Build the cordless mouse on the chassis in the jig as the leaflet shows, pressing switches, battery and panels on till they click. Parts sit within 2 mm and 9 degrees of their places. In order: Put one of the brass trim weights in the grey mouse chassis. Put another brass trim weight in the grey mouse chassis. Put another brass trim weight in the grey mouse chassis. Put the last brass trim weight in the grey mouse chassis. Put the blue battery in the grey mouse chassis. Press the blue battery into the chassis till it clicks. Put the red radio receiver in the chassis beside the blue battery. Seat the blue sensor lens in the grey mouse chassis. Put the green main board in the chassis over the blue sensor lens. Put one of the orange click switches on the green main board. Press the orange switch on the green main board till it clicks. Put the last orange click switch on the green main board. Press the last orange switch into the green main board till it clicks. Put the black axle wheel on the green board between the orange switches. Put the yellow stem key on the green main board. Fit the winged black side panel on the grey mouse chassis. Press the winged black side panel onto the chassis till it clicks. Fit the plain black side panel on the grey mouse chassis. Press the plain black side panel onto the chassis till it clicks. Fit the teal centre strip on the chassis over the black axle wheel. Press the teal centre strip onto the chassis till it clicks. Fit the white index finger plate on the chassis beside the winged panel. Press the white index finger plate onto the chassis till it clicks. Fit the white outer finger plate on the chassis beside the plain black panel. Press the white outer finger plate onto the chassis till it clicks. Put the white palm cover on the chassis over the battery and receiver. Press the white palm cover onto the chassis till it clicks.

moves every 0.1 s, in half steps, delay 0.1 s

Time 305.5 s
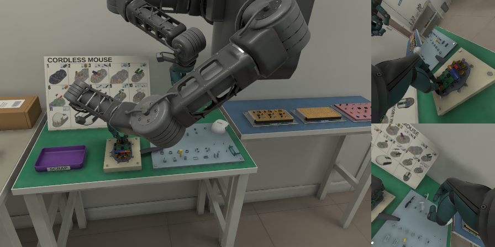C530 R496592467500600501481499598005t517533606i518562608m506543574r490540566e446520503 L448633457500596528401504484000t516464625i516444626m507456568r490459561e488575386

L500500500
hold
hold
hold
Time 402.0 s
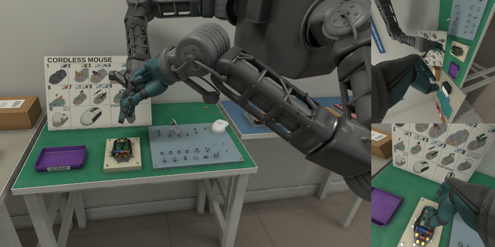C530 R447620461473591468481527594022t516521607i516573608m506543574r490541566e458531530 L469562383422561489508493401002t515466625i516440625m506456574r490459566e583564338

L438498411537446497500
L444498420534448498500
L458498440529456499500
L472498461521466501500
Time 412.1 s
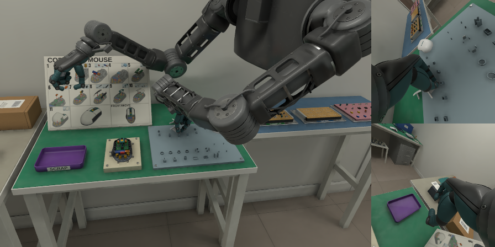C530 R406593463489599490425486435018t517524607i517570608m506543575r490541566e491587535 L500639485479596516411488456000t515461625i516445626m506456574r490459566e533576396

Lt500496498i500505498m500500498r500500498
Lt500494498i500507498m500500497r500500497
Li500504499m500500497
R500500500497502501500 L500498500t501492498m500500497r500500498
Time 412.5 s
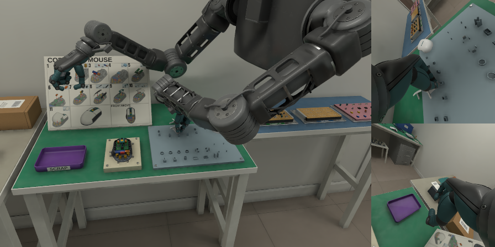C530 R406593463489599490425486435018t517524607i517570608m506543575r490541566e491587535 L500639485479596516411488456000t515461625i517449625m506456572r490459564e533576396

R503500502489512495500 L502486501
R507502507479526489500 L502472501503498499500
R519504512471538482500 L501450498514484509500
R531508518467546477500 L496436491525466516500
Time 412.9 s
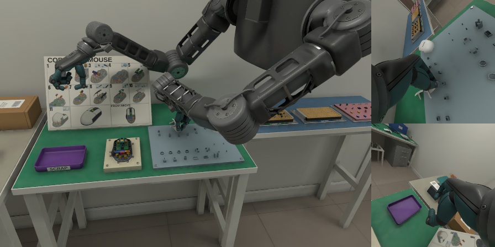C530 R407593463492598484420484443018t517524607i517570608m506543575r490541566e493589535 L500637485479596517411488456000t515460625i516447626m506456570r490459562e533576395

R548514521464550470500 L486436477533458519500
R560518524465550466500 L473446468539458517500
R570520528468548465500 L455460462540460518500
R576522529470546462500 L447470457541462517500
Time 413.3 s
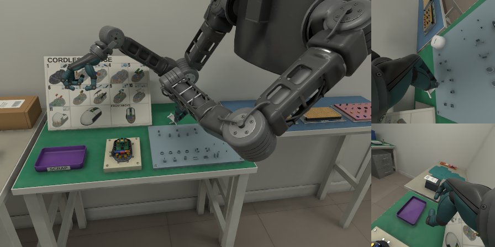C530 R416595466501592462403491476018t517524607i517570608m506543575r490541566e506597532 L496624481462588528427490432000t515460625i516447626m506456570r490459562e541579379

R583526526470544457500e578524507 L439480450543464515500
R584526525471542456500e573516515 L433486448546466513500
R584528520472540454500e567510526 L429492448548468514500
R581530514472538451500e561506527 L432496447549470512500
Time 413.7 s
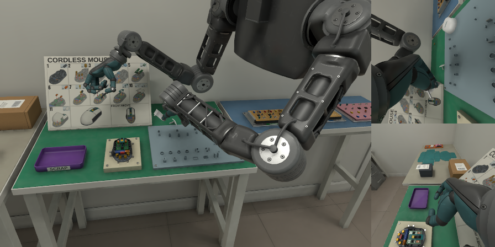C530 R432599471510581442402517507018t517524607i517570608m506543575r490541566e522602533 L484619472445573540447507415000t515460625i516447626m506456570r490459562e555584369

R578534504474536448500e552502526 L436498448550472510500
R570534497475534446500e540498523 L441498455550474508500
R560534484477530443500e526496519 L455498467542478508500
R548536476479528444500e514498509 L469496478532484506500
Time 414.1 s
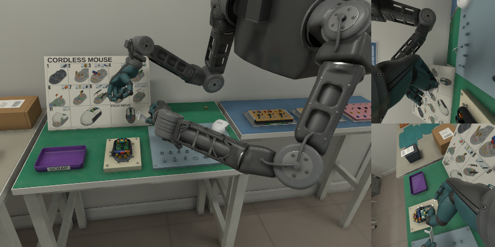C530 R449605471518563424419553525018t517524607i517570608m506543575r490541566e534603537 L470617461431553549464533413000t515460625i516447626m506456570r490459562e568591371

R533530471482522453500e501498503 L486496489517492503500
R520522472486514465500e491500506
R506510483491506480500e487498506 L500500500
hold
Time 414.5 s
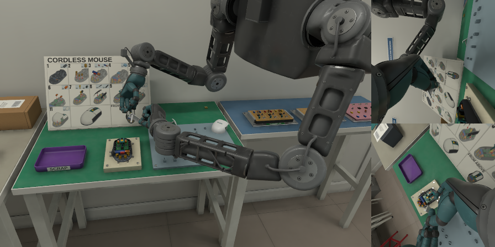C530 R456610466523546414445579528018t517524607i517570608m506543575r490541566e535602539 L466616458426544551469545416000t515460625i516447626m506456570r490459562e572595377

hold
hold
hold
R503504495494502506500
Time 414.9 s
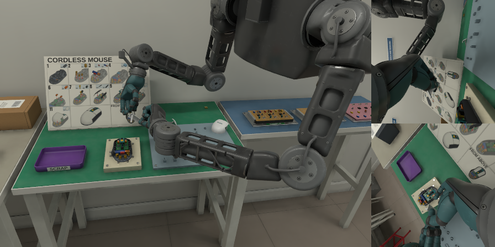C530 R457610465524544413448581527018t517524607i517570608m506543575r490541566e534602539 L466617458426544551469544416000t515460625i516447626m506456570r490459562e572595377

R509510486487504509500e532498513
R514516478485504509500e533494523
R513516473487504509500e525496516
R507512474
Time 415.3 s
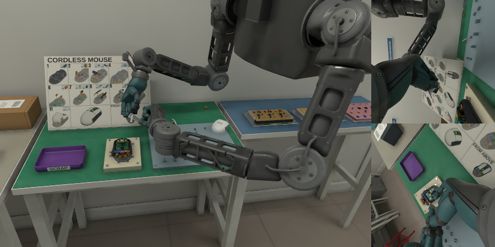C530 R458612463521540411445580523018t517524607i517570608m506543575r490541566e538602542 L466617458426544551469544416000t515460625i516447626m506456570r490459562e572595377

R505508477
R501504487
hold
hold
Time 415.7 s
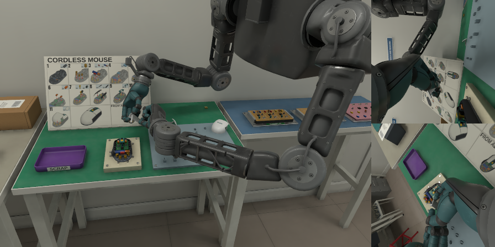C530 R459614458518537409443580520018t517524607i517570608m506543575r490541566e540602541 L466617458426544551469544416000t515460625i516447626m506456570r490459562e572595377

hold
Rt500505500i500495500
hold
Ri500495500
Rt501502500i501495500
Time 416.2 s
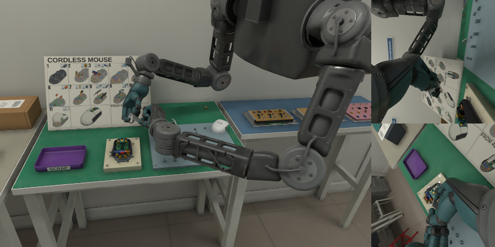C530 R459614458518537409443580520013t517527607i517566608m506543575r490541566e540602541 L466617458426544551469544416000t515460625i516447626m506456570r490459562e572595377

Ri501495500
Rt501502500i501495500
Rt500499499i500499499m500500499
Rm500500498r500500498
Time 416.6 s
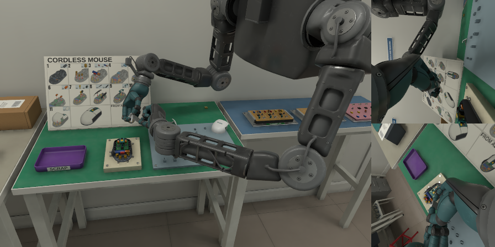C530 R459614458518537409443580520010t518528607i518563608m506543575r490541566e540602541 L466617458426544551469544416000t515460625i516447626m506456570r490459562e572595377

Rm500500497
Rt500502499i500498499r500500497 Lt502493498r500500499
Rm500500498
hold
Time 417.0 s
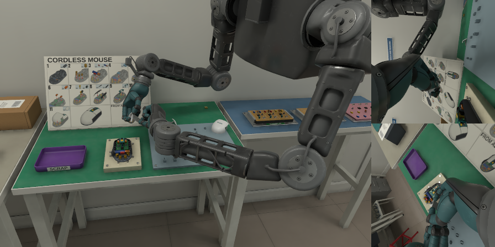C530 R459614458518537409443580520010t517528606i518563608m506543572r490541564e540602541 L466617458426544551469544416000t515460625i516447626m506456570r490459562e572595377

Rt500501500
hold
Lt501497499i500502499
Lt499500500i500499500
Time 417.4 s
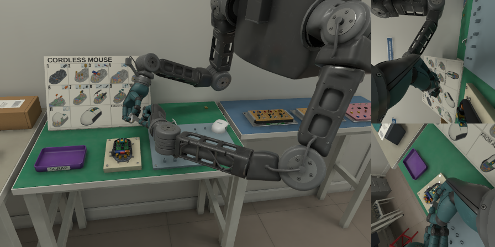C530 R459614458518537409443580520009t517529606i518563608m506543571r490541563e540602541 L466617458426544551469544416000t515460625i516447626m506456570r490459561e572595377

Lt500502500i500498500
Lt500505500i499496500
L500500500502500501500t500508500i499493500m500500501r500500501
Lt500505500i499495500m500500503r500500503
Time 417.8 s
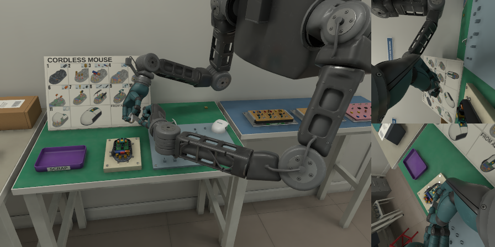C530 R459614458518537409443580520009t517529606i518563608m506543571r490541563e540602541 L466617458426544551469544416000t515461625i516445626m506456570r490459561e572595377

Lm500501503r500500504
Lm500500502
Lt500499499i500500499m500500502
hold
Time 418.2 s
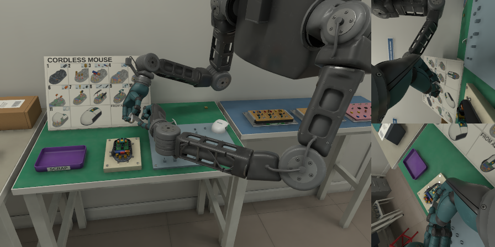C530 R459614458518537409443580520009t518529606i518563608m506543571r490541563e540602541 L466617458426543551468545416003t515467625i515440626m506457572r490459565e572596377

L504496498
L513492491
L522486483r500500501
L534480476
L531482477
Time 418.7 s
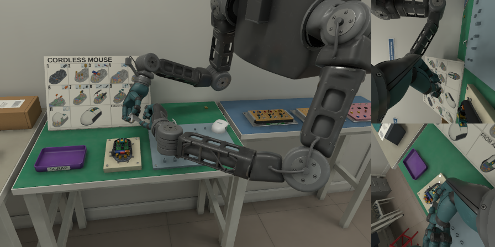C530 R459614458518537409443580520009t518529606i518563608m506543571r490541563e540602541 L468616457426543551469545416002t515466624i516441625m506456574r490459565e574595375

L517490487
hold
hold
L500500500
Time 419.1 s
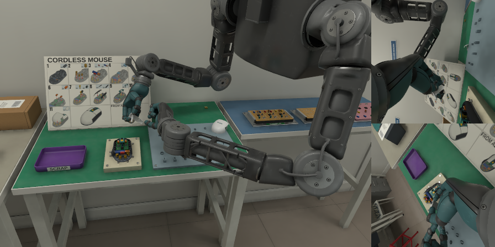C530 R459614458518537409443580520009t518529606i518563608m506543571r490541563e540602541 L473613454426543551469545416002t515465624i516441625m506456574r490459566e578595371

B499500500
B491502500
B477506500
B465510500
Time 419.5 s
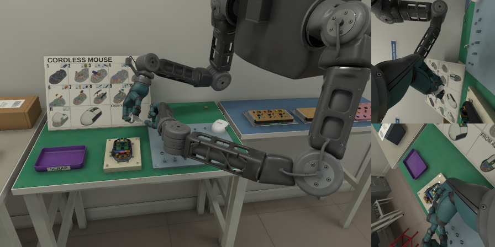C530 R459614458518537409443580520009t518529606i518563608m506543571r490541563e541602541 L473612454426543551468545416002t515465624i516441625m506456574r490459566e579595372

B463511501
B472508501
hold
hold
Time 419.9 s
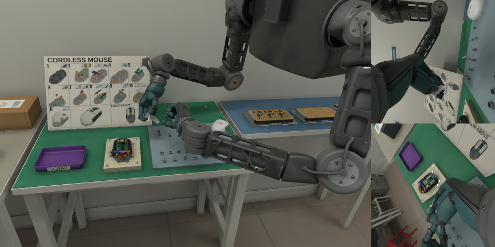C530 R473614460519537409443580520009t518529606i518563608m506543571r490541563e555602544 L487613456426544551469545416002t515465624i516441625m506456574r490459566e593595374

hold
hold
hold
hold
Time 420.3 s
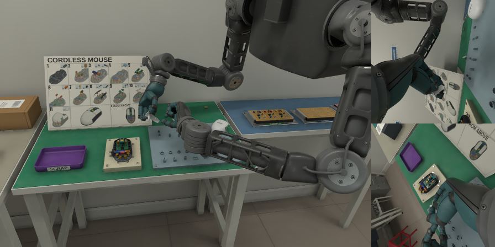C530 R474614461519537409443580520009t518529606i518563608m506543571r490541563e555602544 L487612456426543551469545416002t515465624i516441625m506456574r490459566e593595374

hold
hold
hold
R498498499512494508500
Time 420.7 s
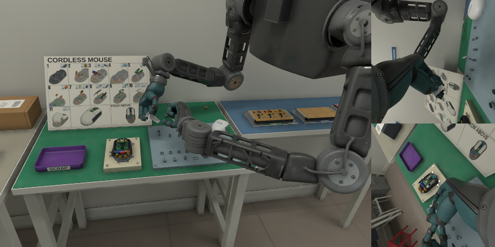C530 R474614461519537409443580520009t518529606i518563608m506543571r490541563e555602544 L487612456426543551469545416002t515465624i516441625m506456574r490459566e593595374

R493494496524486518500
R482490491534476524500
R474490486539470527500
R462490481542464527500
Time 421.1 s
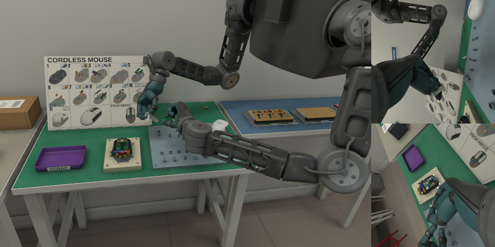C530 R473613460522551417434570525009t518529606i518563608m506543571r490541563e548602545 L487613456426543551469545416002t515465624i516441625m506456574r490459566e593595374

R455492478542462524500
R448496477541460521500
R445502475540458519500
R445510475538454515500
